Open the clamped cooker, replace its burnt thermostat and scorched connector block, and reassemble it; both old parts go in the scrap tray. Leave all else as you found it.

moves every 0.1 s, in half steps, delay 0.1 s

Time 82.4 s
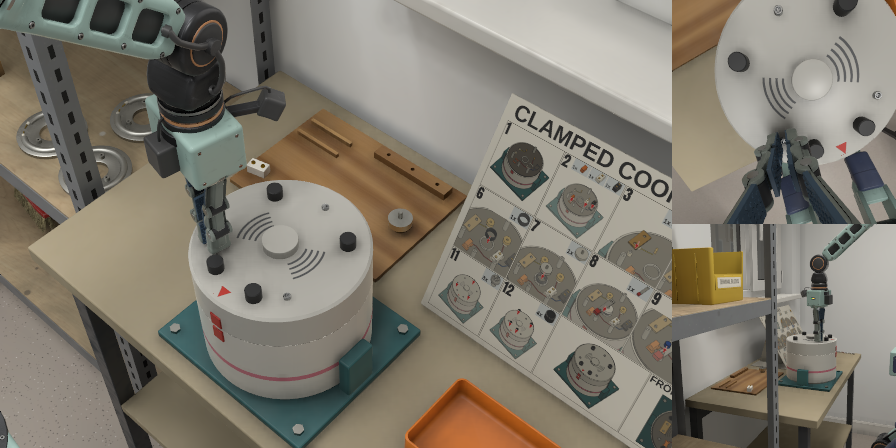C549 R458708428499600500562500421007e416585372

hold
R500500500500500500500
hold
R500500500501508498510
R500500500501546498508
R500500500500586500500
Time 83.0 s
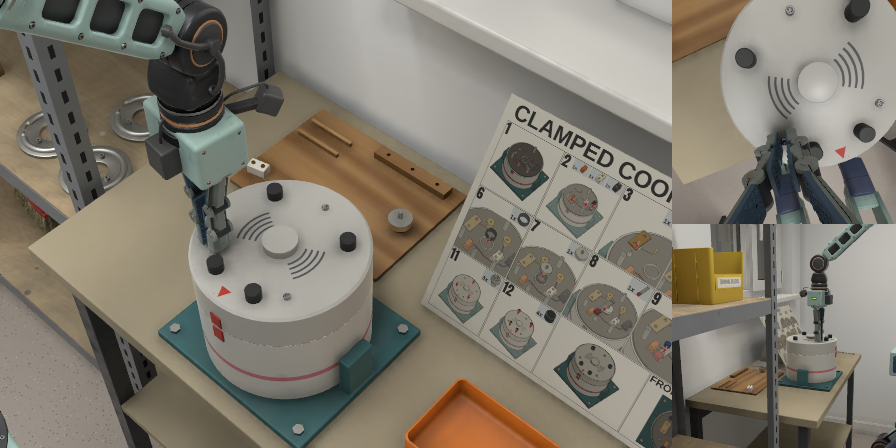C549 R458708428500600500563500422009e416585372

R500500500499604502500
R500500500500606500500
R500500500500608500500
R500500500500608500500
R500500500500608500500
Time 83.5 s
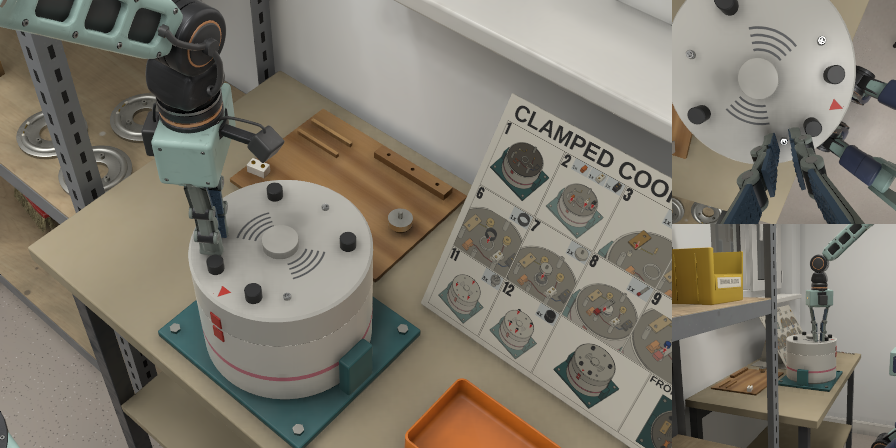C549 R458708428500600500475500403015e415585373

R500500500500608500500
R500500500500608500500
R500500500500606500500
R500500500500608500500
R500500500500608500500
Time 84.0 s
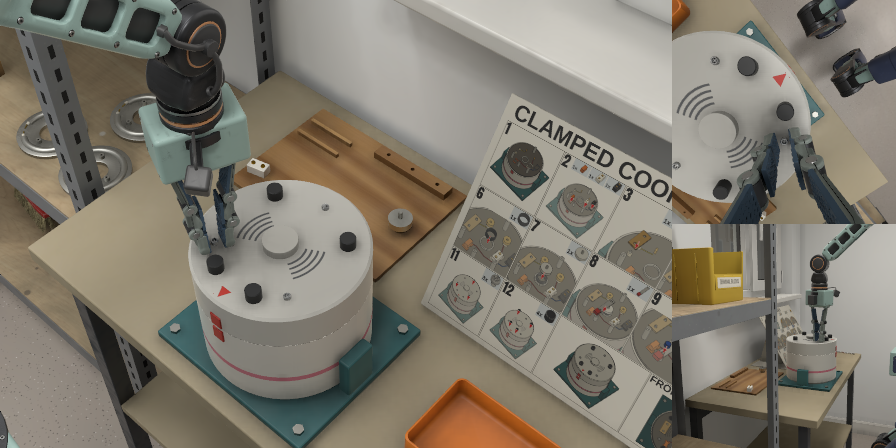C549 R458708428500600500405500470015e413585374

R500500500500608500500
R500500500500608500500
R500500500500608500500
R500500500500608500500
R500500500500606500500
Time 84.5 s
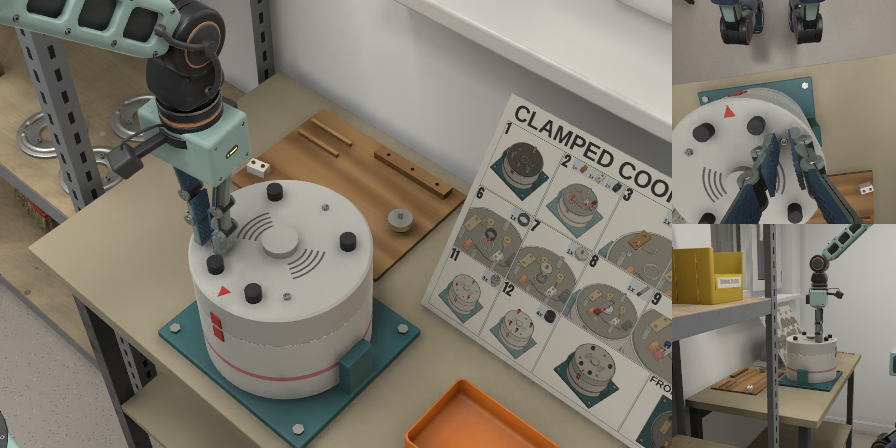C549 R458708428500600500425500567015e412585375

R500500500500606500500
R500500500500608500500
R500500500500606500500
R500500500500606500500
R500500500501606498500
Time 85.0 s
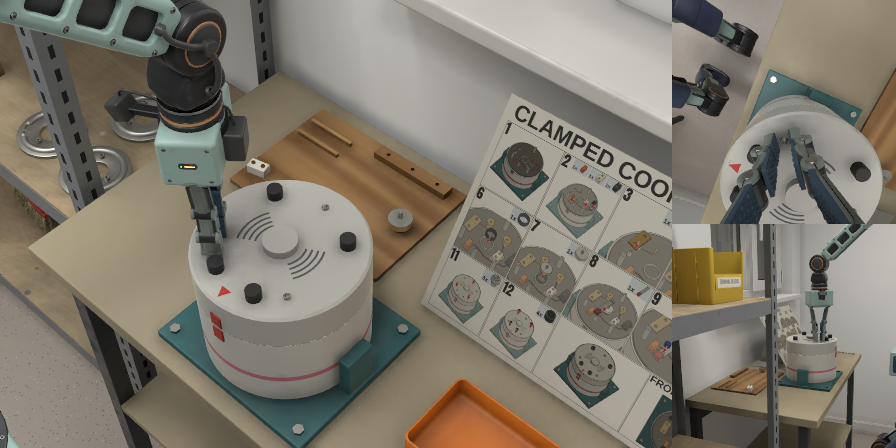C549 R458708428500600500518500598015e411585376

R500500500501606498500
R500500500500594500485
R500500500500518500500
R500500500500436500500
R500500500500400500500
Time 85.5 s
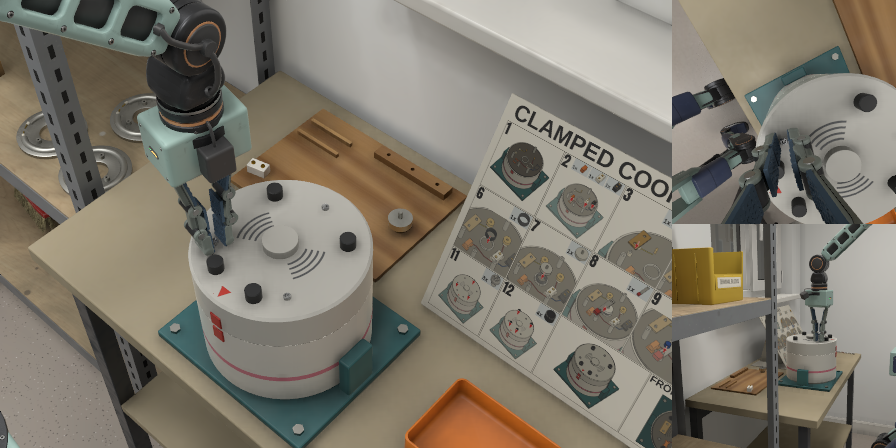C549 R458708428500600500579500562009e411585377

R500500500500394500500
R500500500500390500500
R500500500500390500500
R500500500500394500500
R500500500500394500500
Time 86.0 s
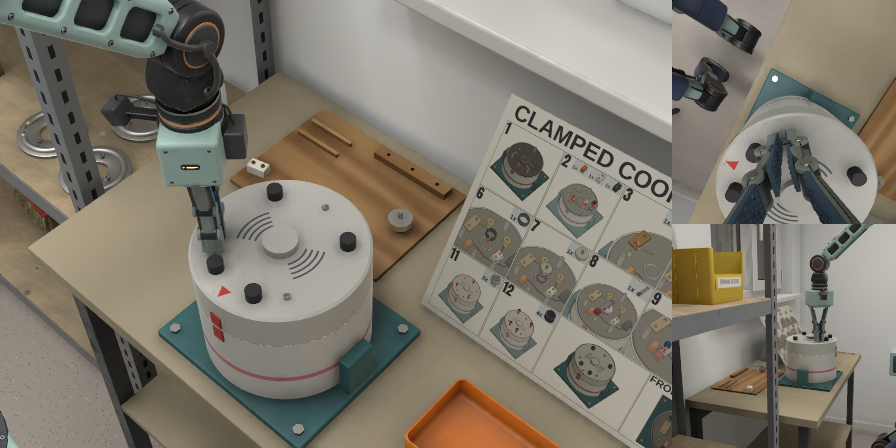C549 R458708428500600500491500600008e411585376

R500500500498394499500
R500500500498392499500
R500500500500390500500
R500500500500394500500
R500500500500392500500
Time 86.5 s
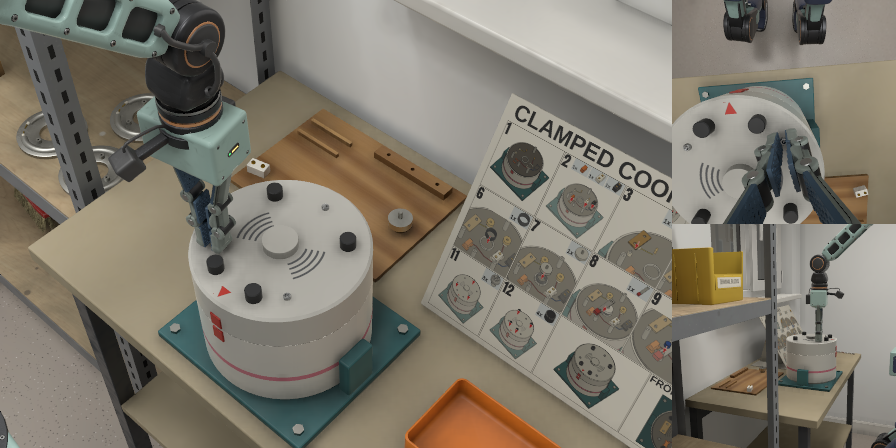C549 R458708428500600500411500545008e412585375

R500500500500392500500
R500500500498392499500
R500498500498394499500
R500498500500392500500
R500498500500392500500
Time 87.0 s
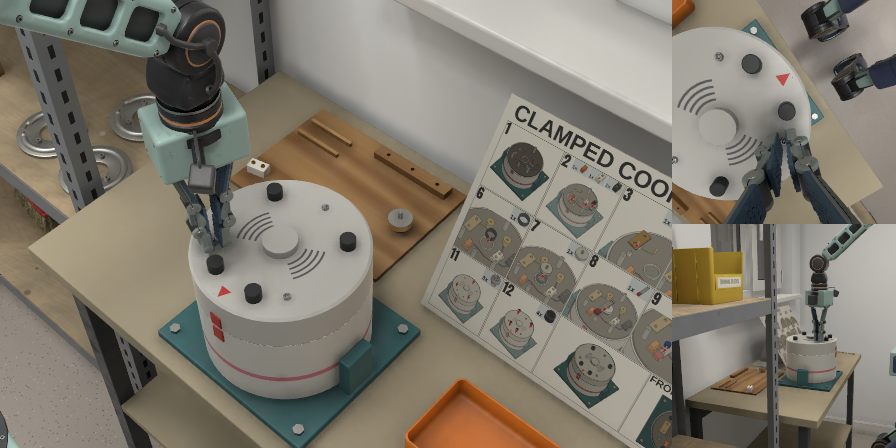C549 R458708428500600500415500447008e413585374

R500498500500392500500
R500496500500394500500e508500490
R500496500500394500500
R500496500500394500500
R500496500500394500500
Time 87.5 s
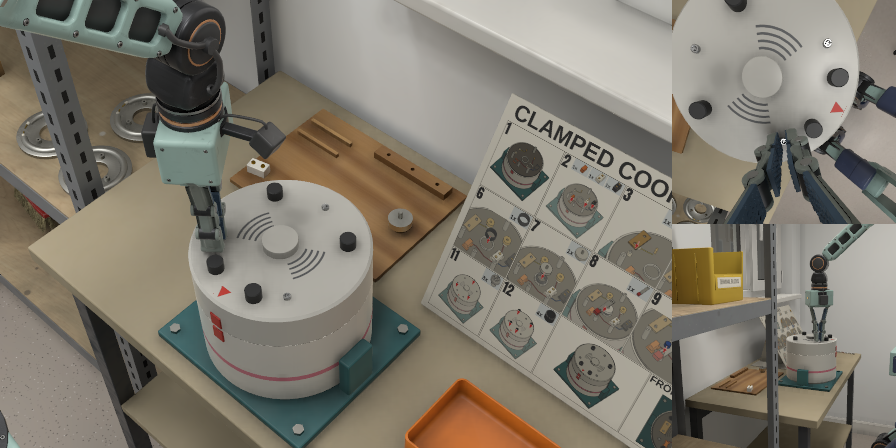C549 R458708428500600500501500400008e415585373

R501498498500402500500
R500500500500438500500
hold
R500500500500496500500
hold
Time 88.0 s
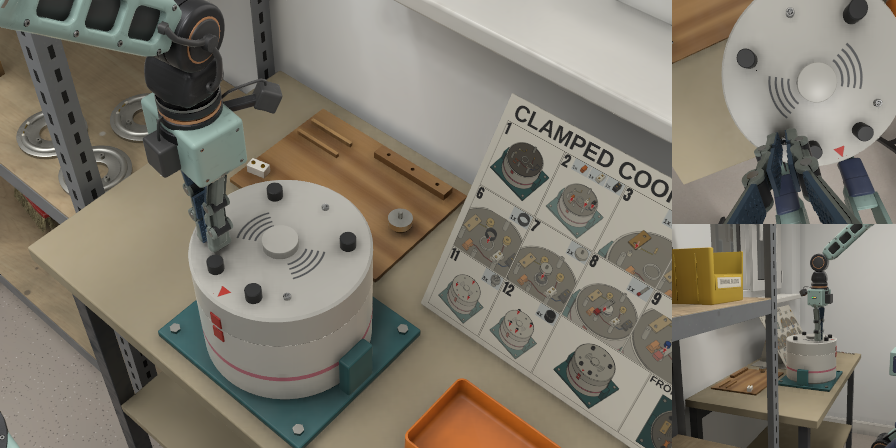C549 R458707428500600500564500423008e415585372

hold
R500492500
R500482500499504502500
R501472503499522502500
R507466509499544502500
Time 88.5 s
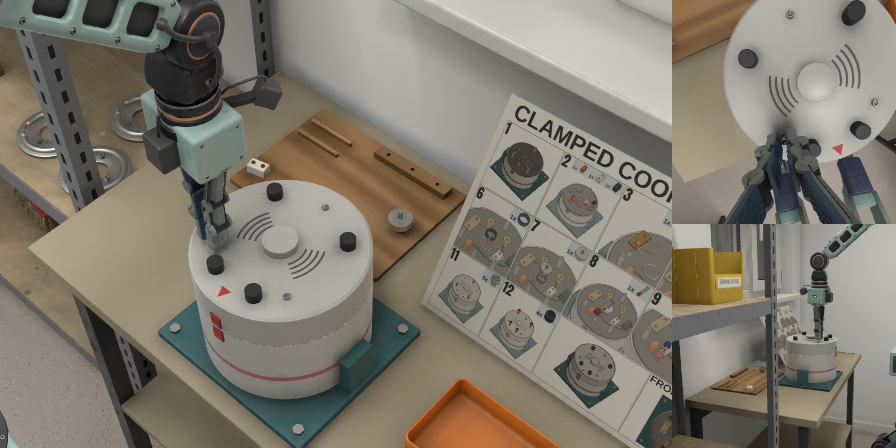C549 R458705428500600500564500423008e414585371

R521474531499560504500
R538488554498570506500
R552500574497574508500
R558502582500572506500
R559502585501574504500
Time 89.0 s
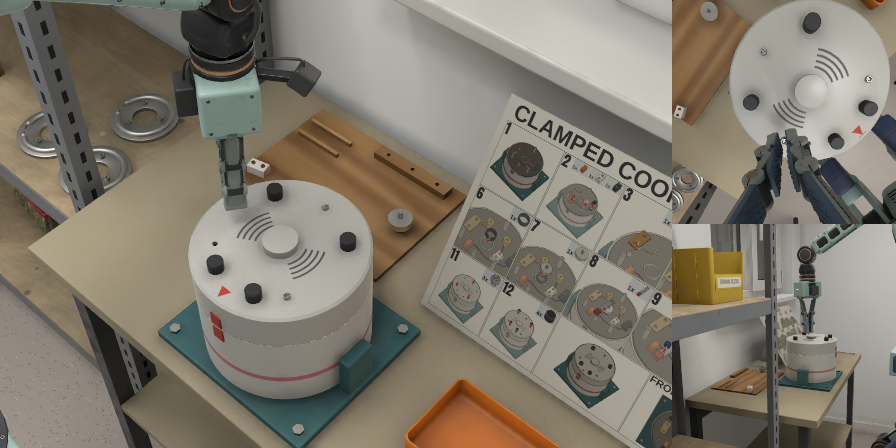C549 R466700439495600499512500401008e424588377

R558502582503576503500
R551510573503574503500
R546522563503574503500
R546540563506574502500
R548554568506574502500
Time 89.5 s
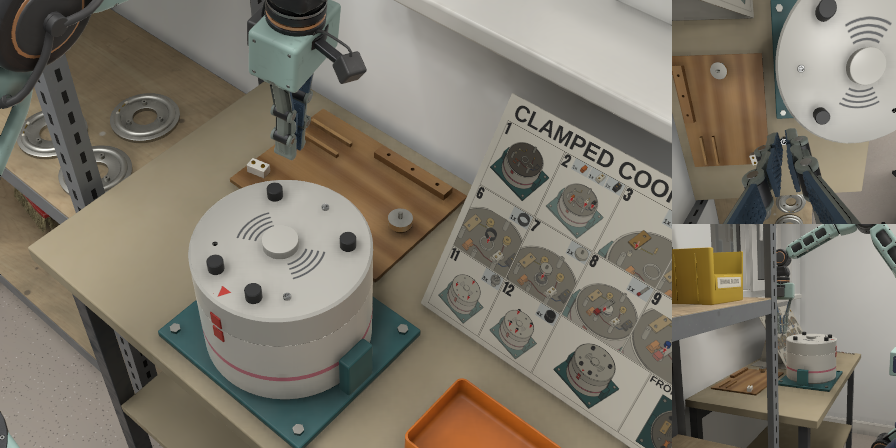C549 R481703460491600504444499417008e439599391

R549560570506574502500
R549560570506574500500
R549560570509574499500
R551562571509576499500
R552562569507574498500
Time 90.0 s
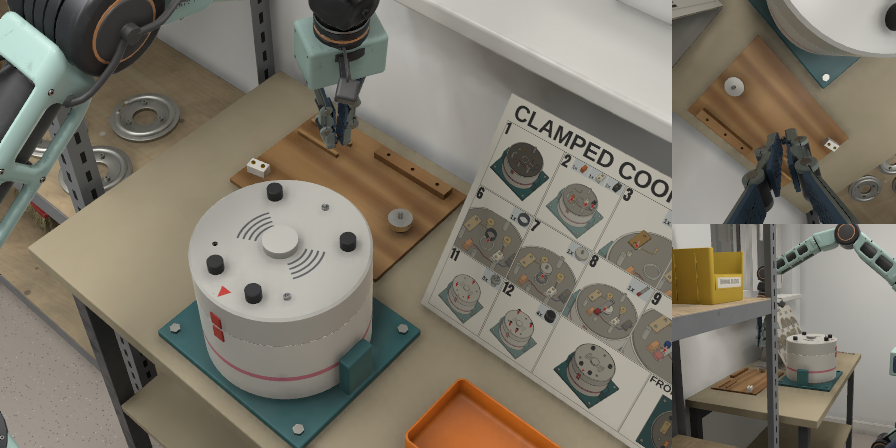C549 R494719479496599514404499473008e448614406

R552562569507576498500
R548562568507576498500
R546560563508576496500
R536554549506572494500
R526544535506566494500
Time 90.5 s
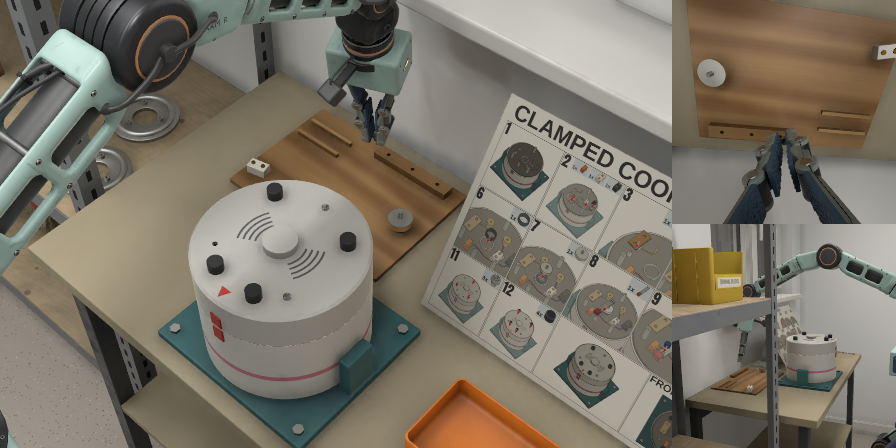C549 R507736497508598517409500542008e449634423

R515526518504540495500
R504510506
R501502498502502501500
hold
hold
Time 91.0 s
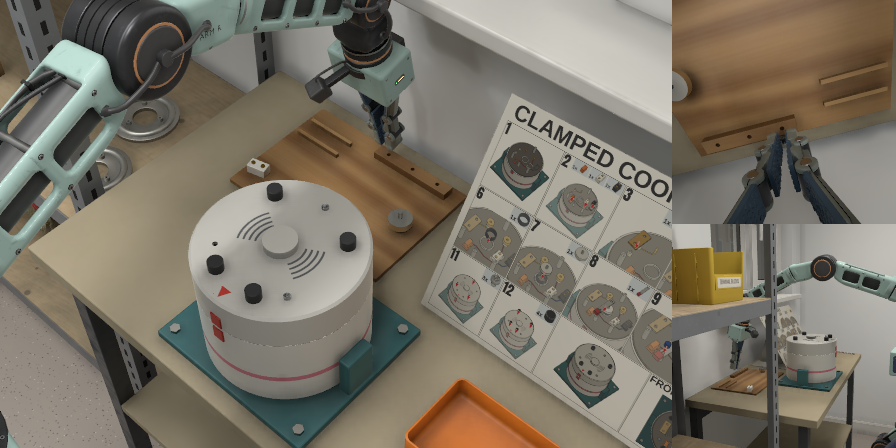C549 R511742502516597516427500569008e447641429

hold
R502506501497500503500
R502514501492500506500
R501518498491500507500
R501516498493500508500
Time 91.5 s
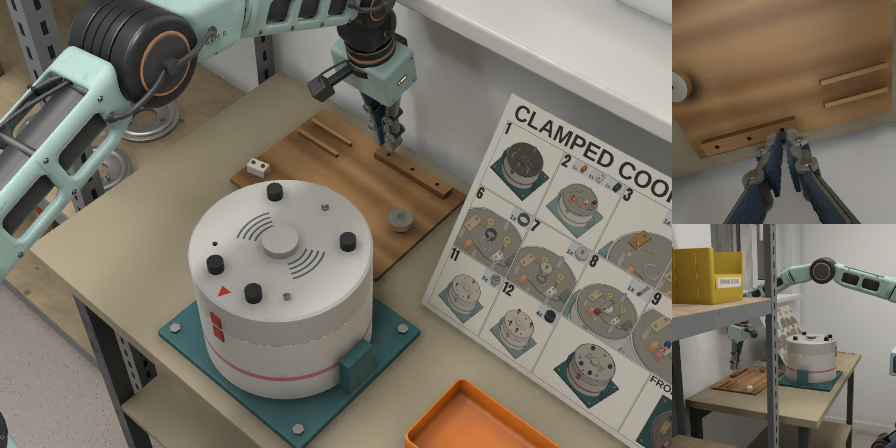C549 R511744502513598514427500569008e448646430

R501514498496500505500
R500514500
R499510502
R500510500
hold
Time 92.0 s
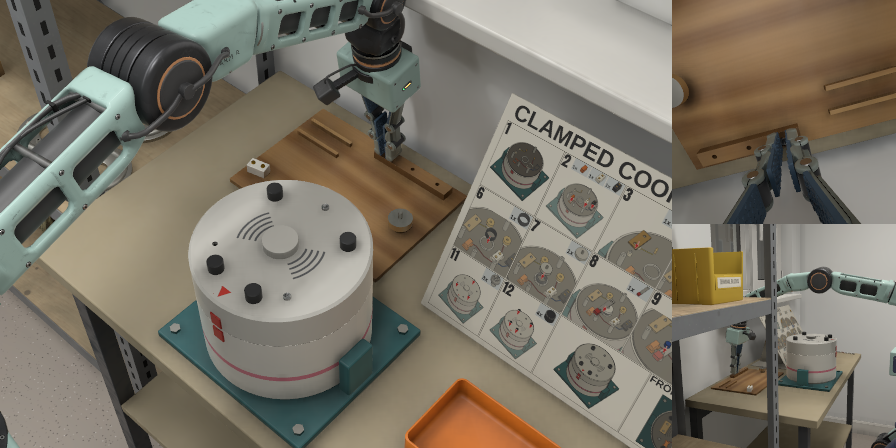C549 R511747502510599510427500569008e450653431

R500502500
hold
hold
R500500500500500500510
R500500500500500500508
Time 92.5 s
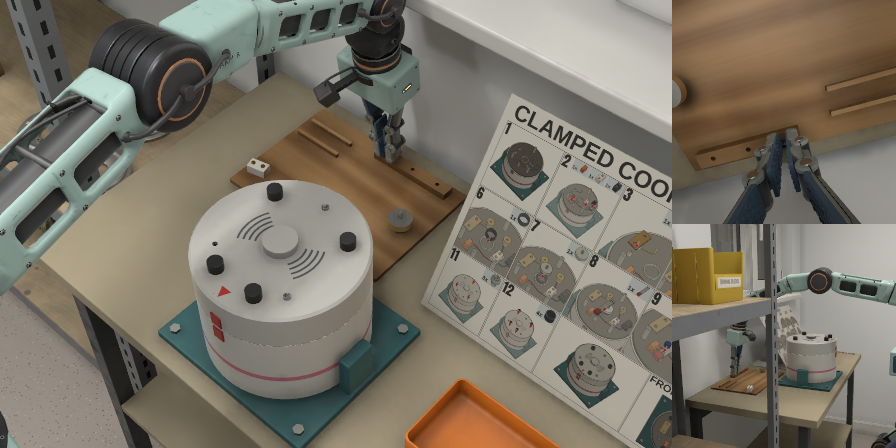C549 R511748502510599510427500569008e450653431

hold
hold
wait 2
R499498502
R500492500500504500500
R499482496500522500500
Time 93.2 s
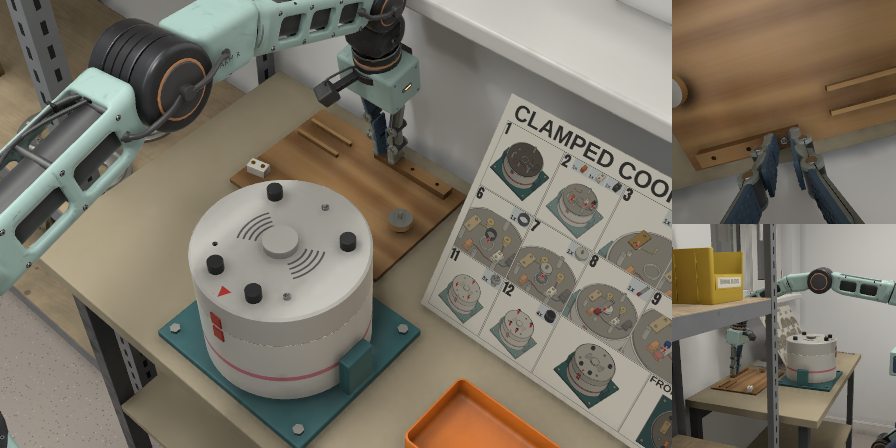C549 R511748502510599510427500569016e450653431

R496468486499544502500
R489450466497562503500
R481434445497572503500
R475428432499574504500
R474430423499576504500
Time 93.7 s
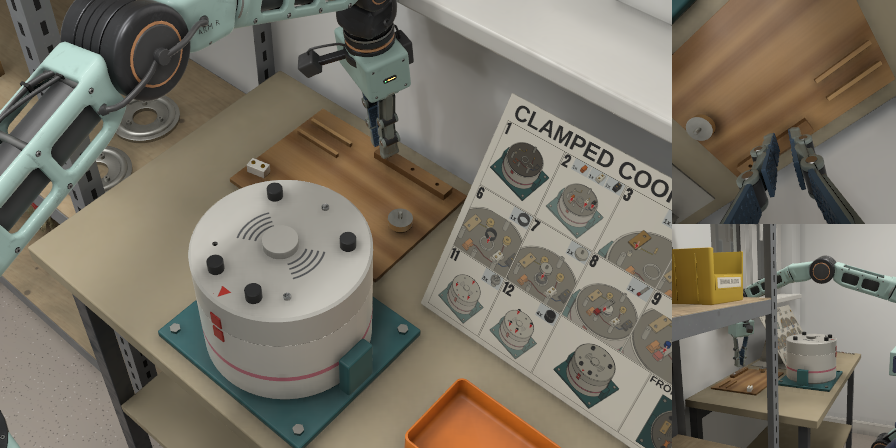C549 R509737495511599504464500593016e444640430

R473430420499578504500
R472430422499576504500
R474430423499576504500
R473430420501578504500
R472434418501578504500
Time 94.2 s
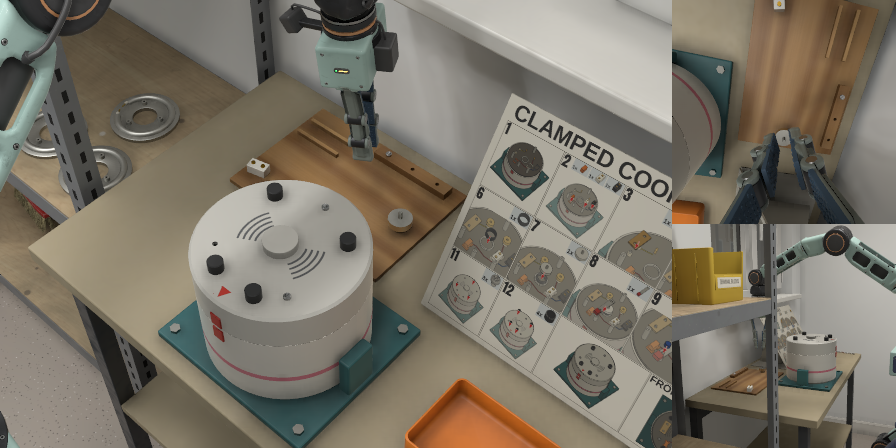C549 R502718474509600498536499593016e432617422

R472442416501576504500
R468450410501576504500
R466460403501576504500e457452459
R466476403501576503500
R466486403501576503500
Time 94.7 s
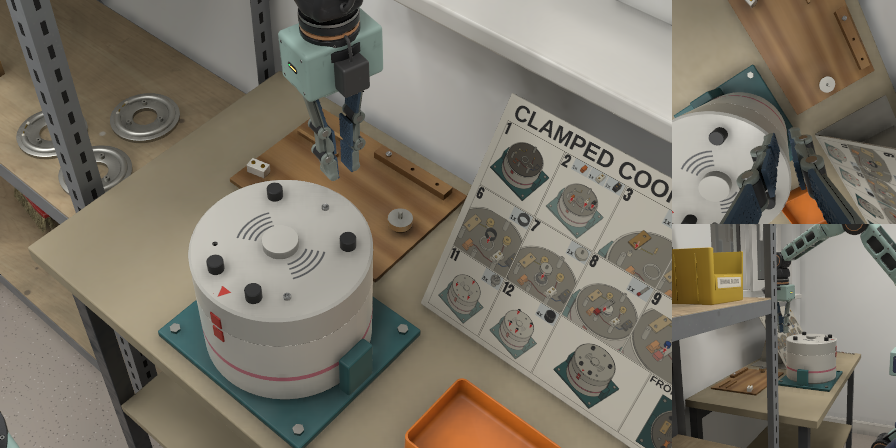C549 R493703449503600496589499545016e421601411

R466492397501578503500
R468496399502576501500
R466500403502576501500
R466504403502576501500
R473510420502574501500
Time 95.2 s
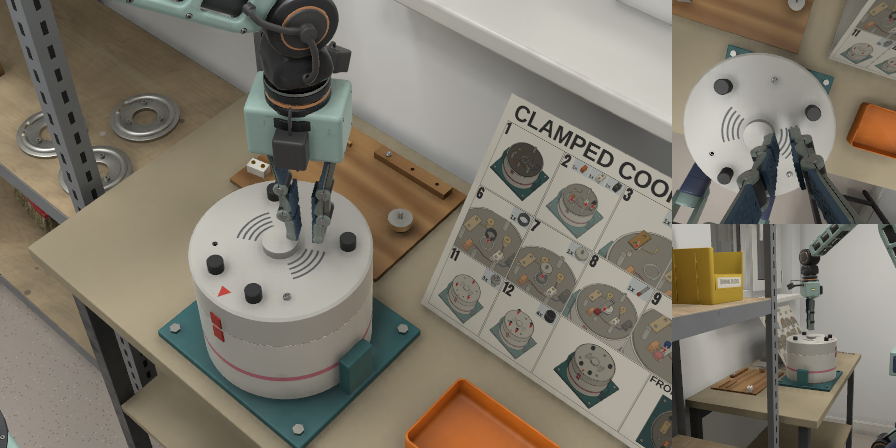C549 R483701422500600499596500473016e411590396

R481516440501568498500
R490514469498540499500
R496508488498514499500
hold
hold
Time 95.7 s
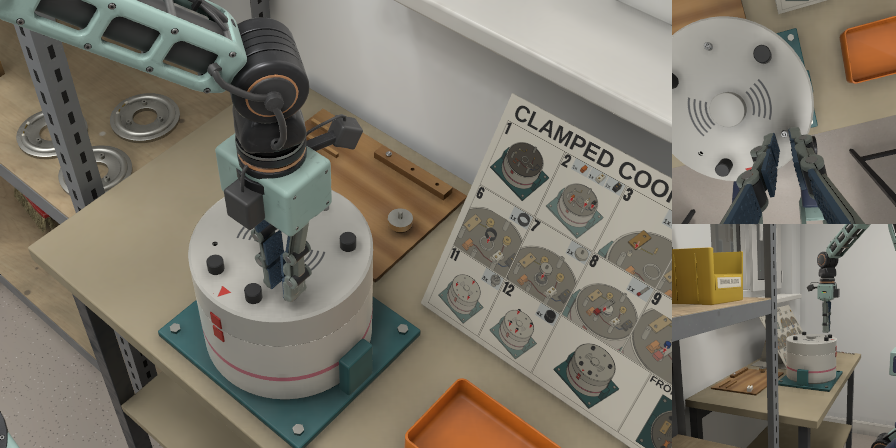C549 R479704408500600500574500433016e407587388

hold
hold
R502512501499502502500
R502524501500506500500
R502524501
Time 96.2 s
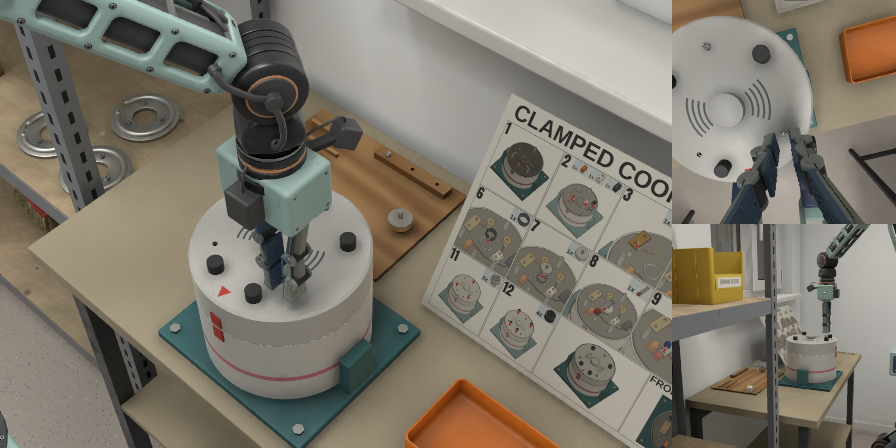C549 R479705408500600500574500432016e408587390

R498516499
R500510500
hold
R500504500500500500492
R500504500500500500492
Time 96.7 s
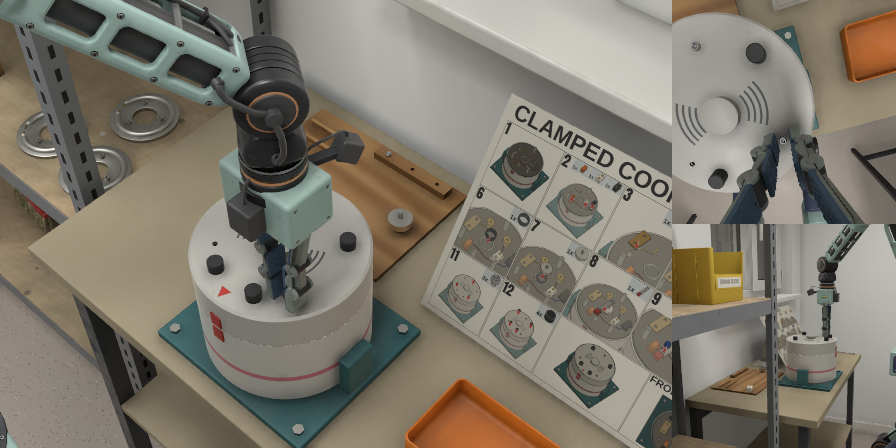C549 R479708408500600500572500431016e409588392

R500504500500500500493
hold
hold
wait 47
R500502500500454500500
R500500500500408500500
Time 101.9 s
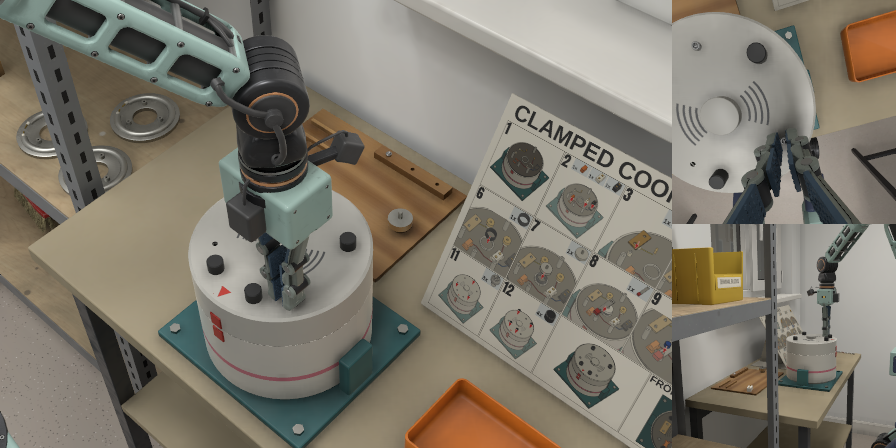C549 R479708409500600500572500431008e409588392

R501500498499390502500
R501500498500390500500
R500500500500392500500
R500500500500392500500
R500500500500392500500
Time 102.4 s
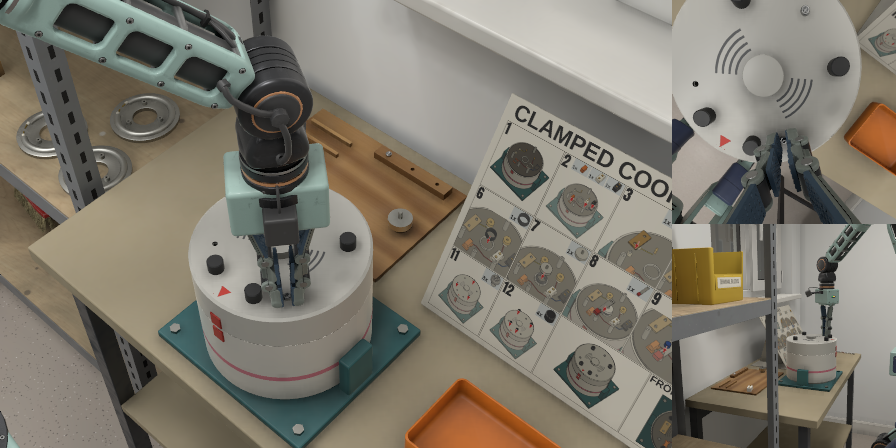C549 R479708408500600500598500520008e412587386

R500500500500390500500
R500500500500390500500
R500500500500390500500
R498500499500388500500
R498500499499392502500
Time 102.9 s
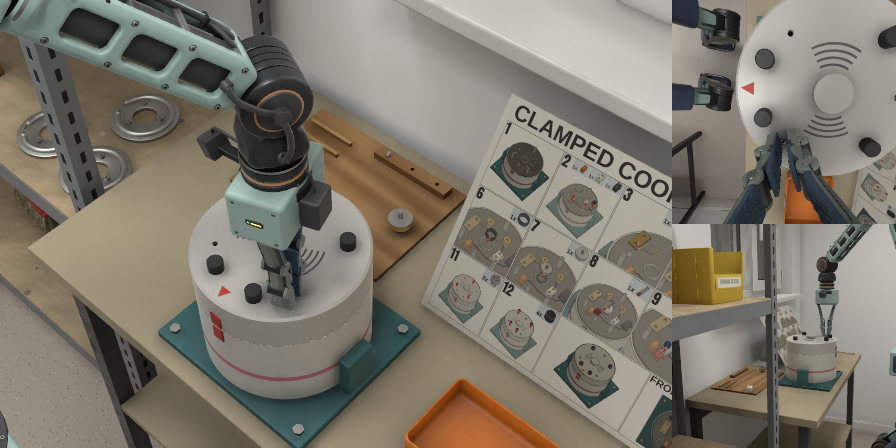C549 R479708409500600500531500595009e413586382

R501500498499392502500
R501500498500390500500
R501500498500392500500
R501500498498390499500
R501500498498392499500
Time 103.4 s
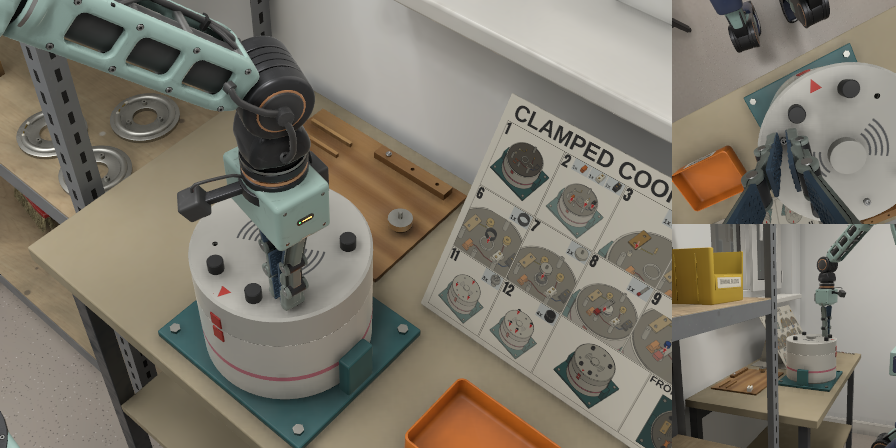C549 R479708409500600500434500575009e415586379

R501500498500388500500
R501500498500390500500
R502500501500392500500
R502500501500390500500
R500500500500390500500e500500500
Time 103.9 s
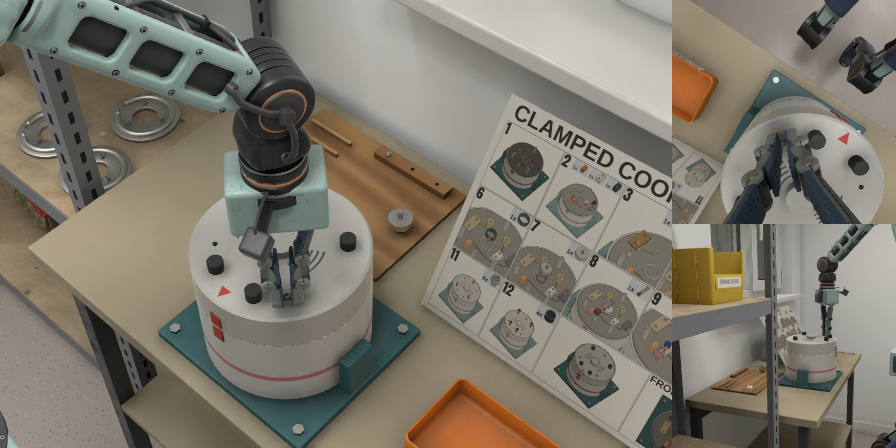C549 R479708408500600500402500482008e416586377

R500500500500392500500
R499500502500390500500
R500500500500390500500
R498500499500400500500
R498500499500438500500
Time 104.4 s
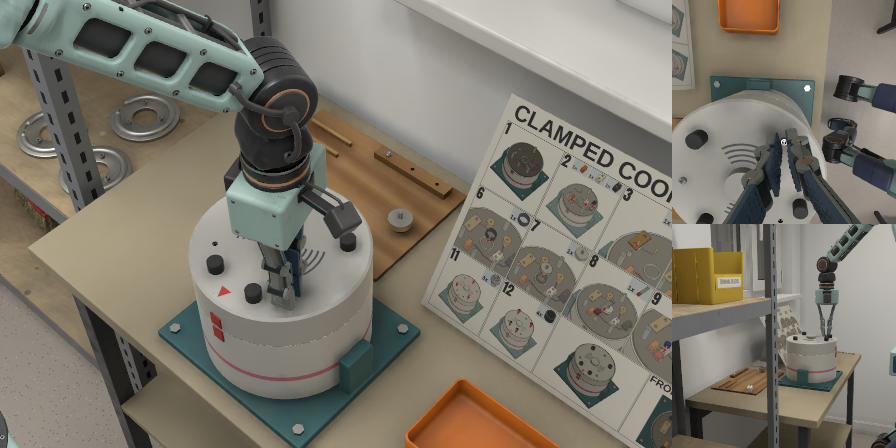C549 R479708409500600500467500406009e417586376

R499500497500478500500
hold
hold
R501500498500546500507
R500500500500590500500
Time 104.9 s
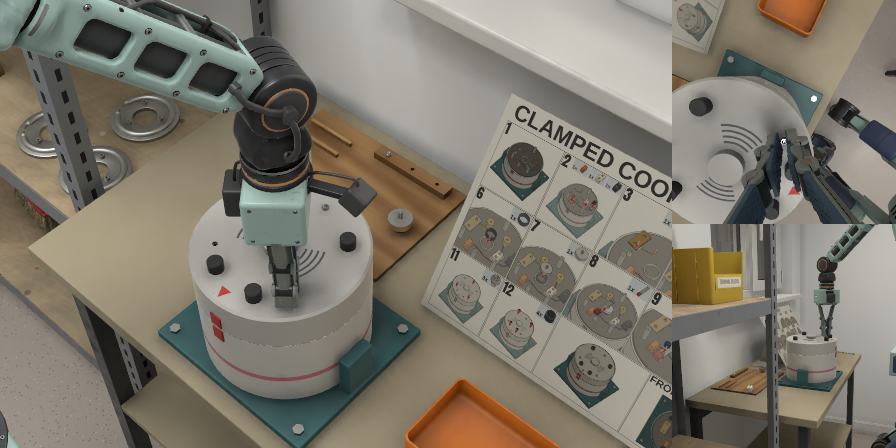C549 R479708409500600500495500400008e417586375

R500500500500604500500
R499500502500606500500
R500500500500604500500
R500500500500604500500
R500500500500606500500
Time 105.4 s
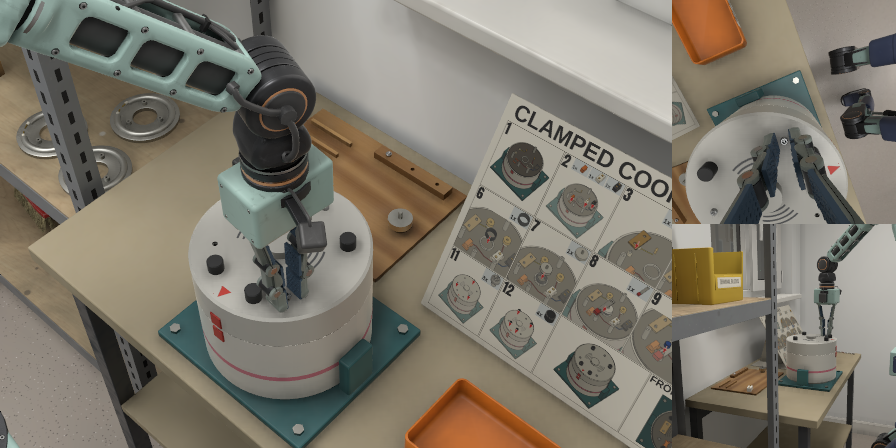C549 R479708408500600500417500444015e416586377

R500502500500604500500
R500500500500606500500
R499500502500604500500
R499500502500606500500
R500500500500604500500
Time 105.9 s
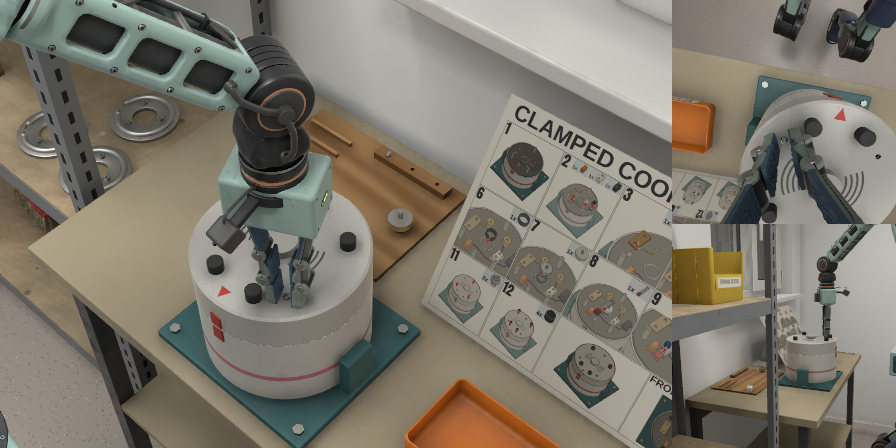C549 R479708409500600500408500539015e415586378

R501500498500606500500e493502514
R500500500500604500500
R499500502500604500500
R500500500500604500500
R501500498500606500500
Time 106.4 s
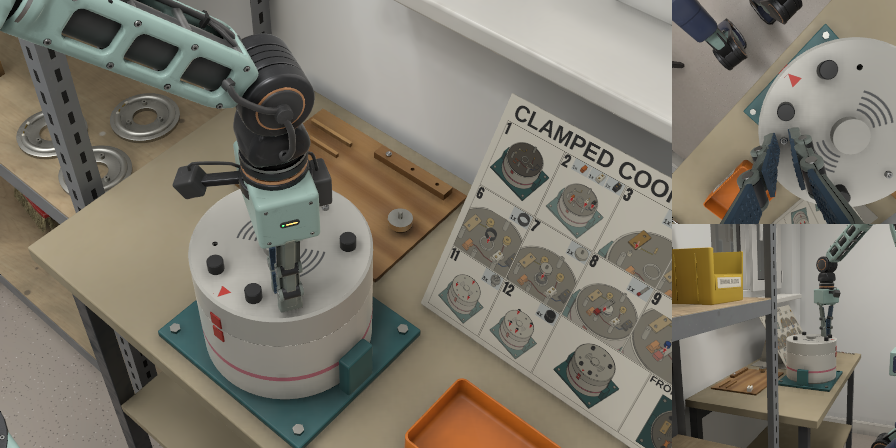C549 R479708409500600500482500598015e414586381

R500500500501604498500
R500500500501604498500
R500500500500602500500
R500502500500602500500
R500502500500604500500
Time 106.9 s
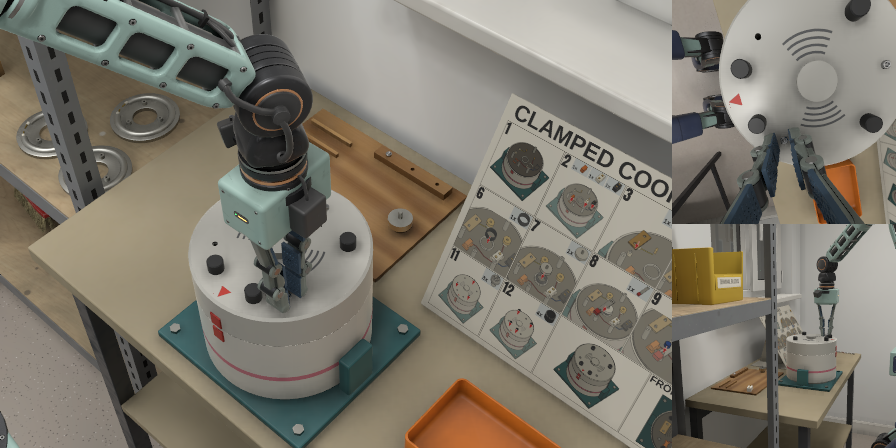C549 R479708408500600500573500568015e412587384

R500502500500604500500
R500502500500602500500e490504522
R501502498500602500500
R500502500500588500485
R500502500500518500500
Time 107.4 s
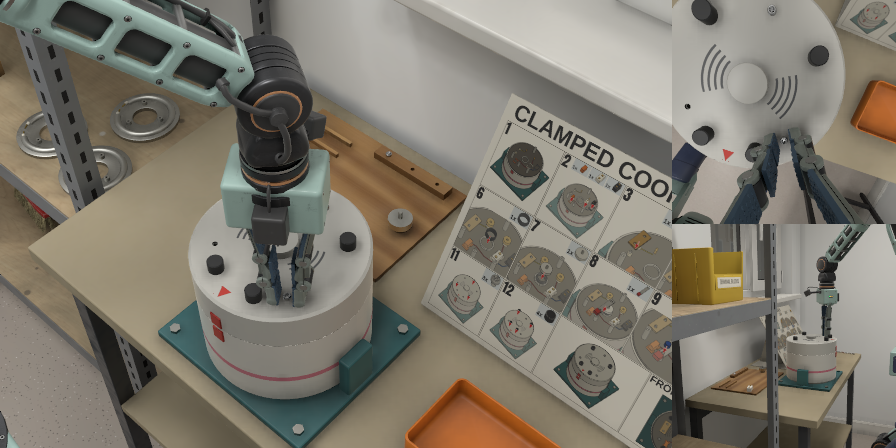C549 R479708409500600500597500477015e410588389

R498502499500440500500
R500502500500404500500
R500500500500398500500
R500500500500400500500
R500500500500400500500
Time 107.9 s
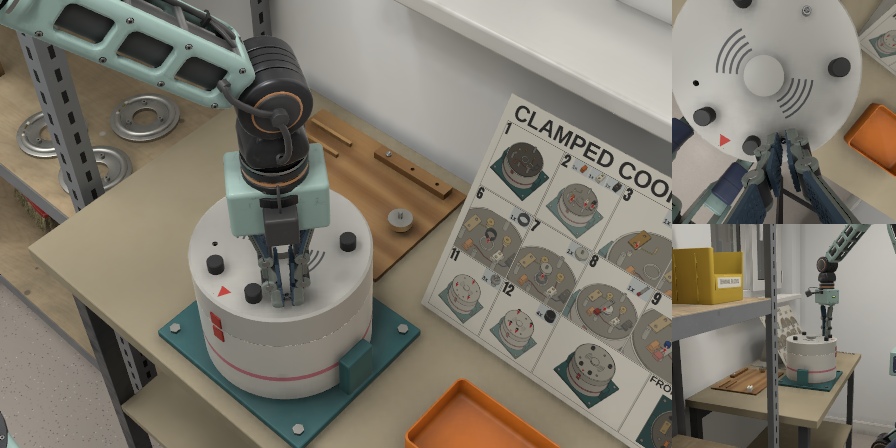C549 R479708408500600500598500521008e412587386

R500500500500396500500
R500500500500398500500
R500500500500396500500
R500500500500398500500
R500500500498398499500
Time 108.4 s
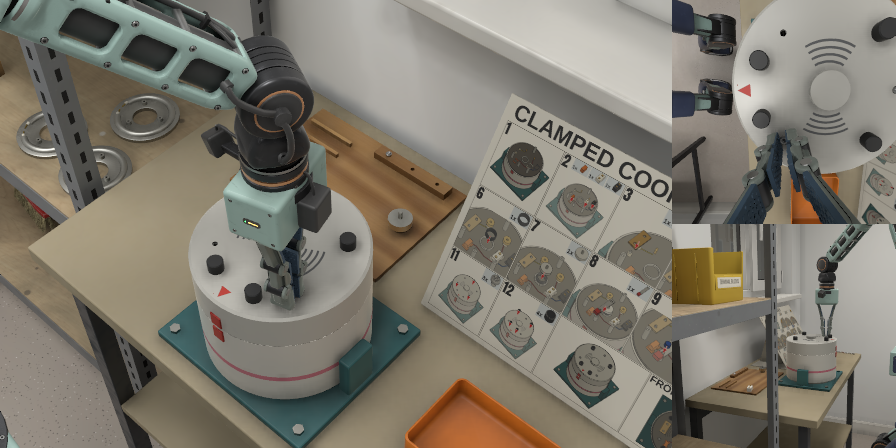C549 R479708409500600500538500592008e413586382

R500500500498398499500
R498500499500400500500
R498500499499400502500
R501500498499398502500
R501500498500398500500
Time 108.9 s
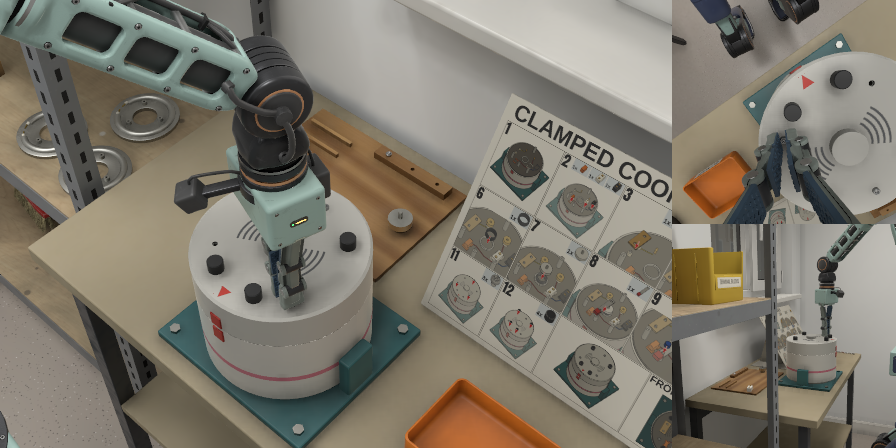C549 R479708409500600500445500584008e415586379

R501500498498400499500
R501500498498400499500
R501500498500398500500
R501500498500398500500
R501500498498398499500
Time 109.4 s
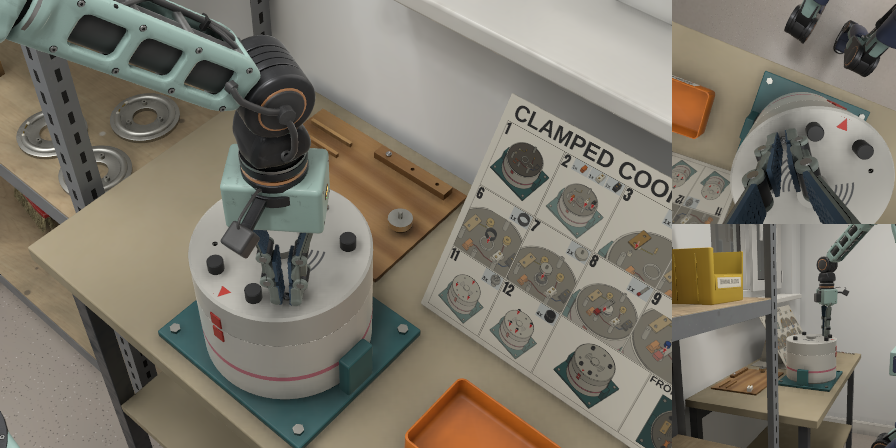C549 R479708409500600501400500502008e416586377

R501500498498398499500
R501500498500398500500
R501500498500398500500
R503500499500398500500
R503500499500398500500
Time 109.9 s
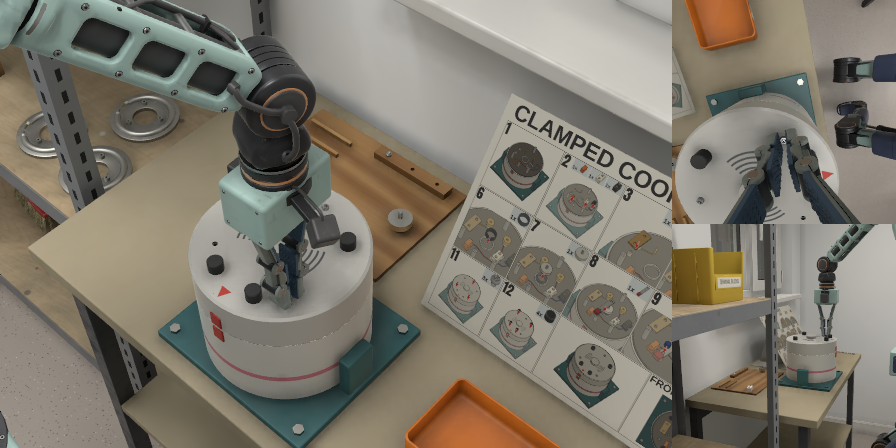C549 R479708409500600500442500418007e417586375

R503502499500400500500e499500502
R503502499501406498500
R503502499501440498500
R502502501500478500500
hold
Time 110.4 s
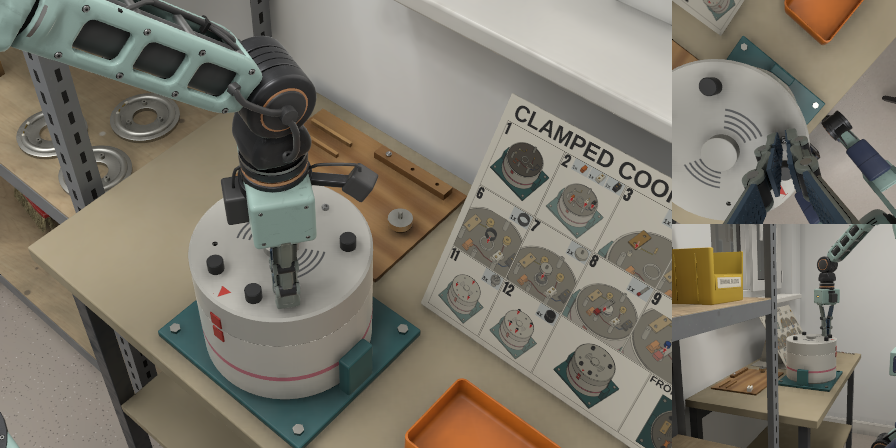C549 R479708409500600500521501402007e417586375

hold
R502500501501548498510
R502500501501594498507
R502500501500610500500
R500502500500612500500
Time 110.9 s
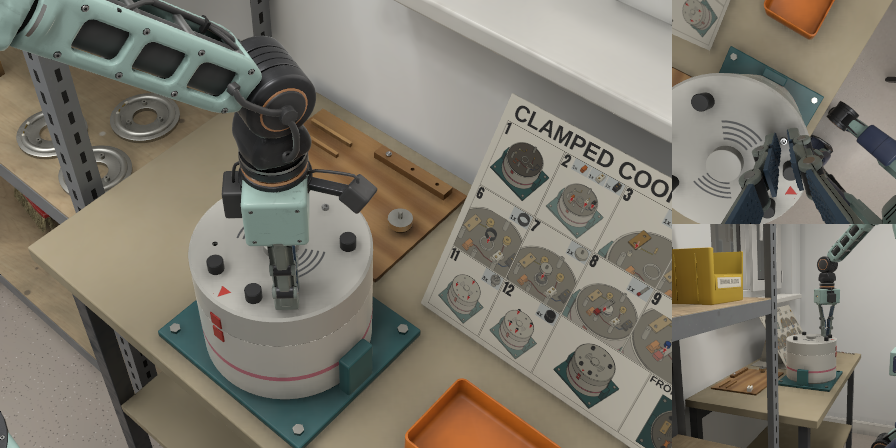C549 R479708409500600501490501400016e417586375

R500500500500610500500
R498500499500606500500
R500500500500608500500
R499500502500610500500
R500500500500608500500
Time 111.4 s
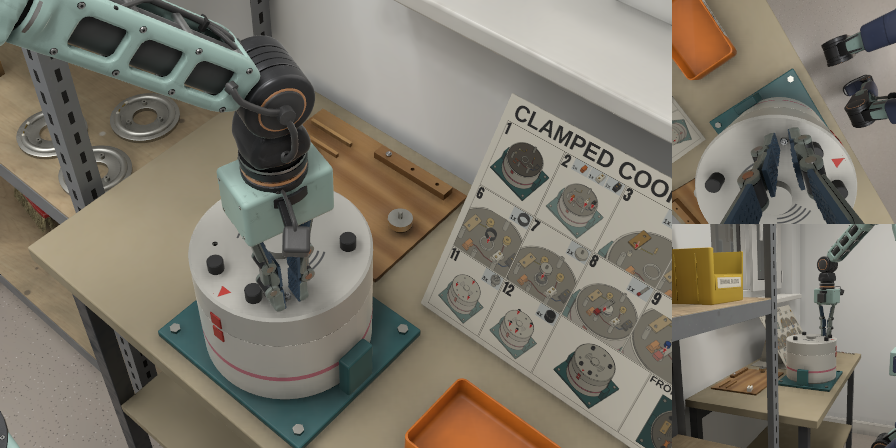C549 R479708408500600500409500459015e416586377

R500500500500608500500
R500500500500610500500
R500500500500606500500
R500500500500606500500
R500500500500610500500
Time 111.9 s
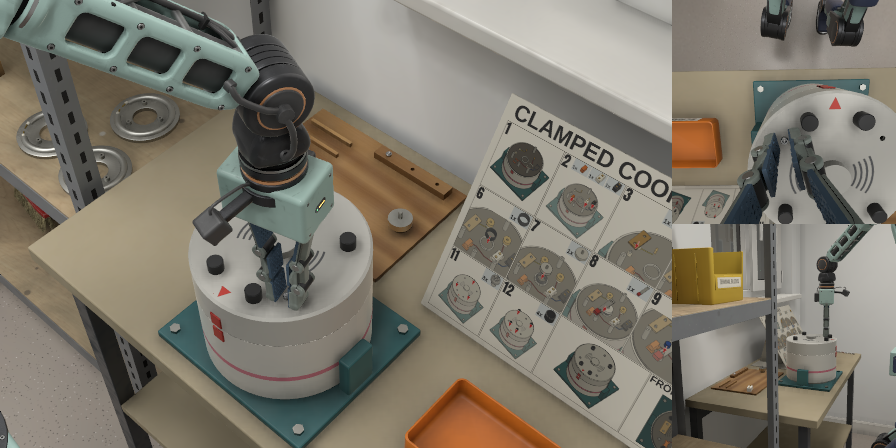C549 R479708409500600500418500557015e415586379

R500500500500608500500
R500500500500610500500e493502514
R500500500500608500500
R499500502501608498500
R501500498501608498500
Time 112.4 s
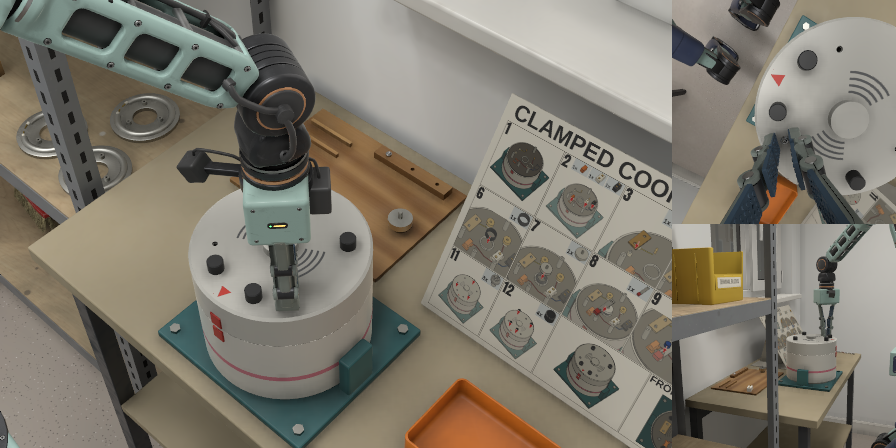C549 R479708409500600499507501600015e414586382

R500500500502608501500
R500502500502610501500
R500502500500608500500
R498500499500610500500
R500500500500608500500e490504522
